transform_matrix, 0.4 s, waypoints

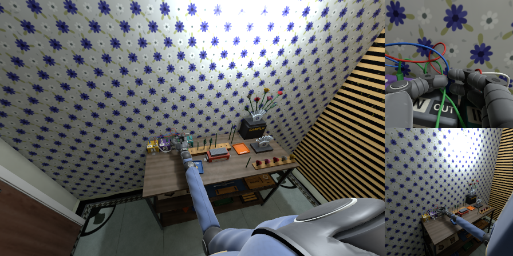R 1003 -213 103, 100 -3 -6, -3 -100 4, 0, tips 0 -13 160, 15 7 161, -15 12 161. Base. Head -20 38. Camera 136 -33 901, 74 -27 -62, -34 -94 0
matrix: 0.065 -0.025 0.998 1.003 0.035 -0.999 -0.028 -0.213 0.997 0.037 -0.064 0.103; gripper: 0.000; thumb: 0.000 -0.013 0.160; index: 0.015 0.007 0.161; middle: -0.015 0.012 0.161
base: 0.000 0.000 0.000
head: -0.352 0.666

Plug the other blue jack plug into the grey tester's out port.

matrix: 0.075 -0.025 0.997 0.999 0.037 -0.999 -0.027 -0.213 0.997 0.039 -0.074 0.089; thumb: 0.000 0.010 0.143; index: 0.015 -0.012 0.148; middle: -0.015 -0.008 0.148
base: -0.001 0.001 0.001
